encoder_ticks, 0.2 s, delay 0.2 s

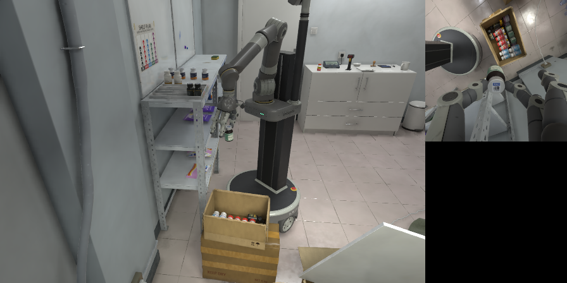R joints -66 23 -54 110 1 69 -27, 505 163 1016, -2 -3 -100, 98 20 -3, 30, tips 0 -28 176, 30 95 176, 0 26 178, -30 95 176. Torso joints 740. Base. Camera 1325 1140 1577, -53 -72 -46, -80 60 -3
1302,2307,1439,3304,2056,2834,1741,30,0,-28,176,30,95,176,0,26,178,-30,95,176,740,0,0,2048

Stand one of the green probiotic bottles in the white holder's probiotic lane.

1289,2162,1400,3249,1836,3019,1605,15,0,-20,174,30,95,176,0,13,174,-30,95,176,740,0,0,2048
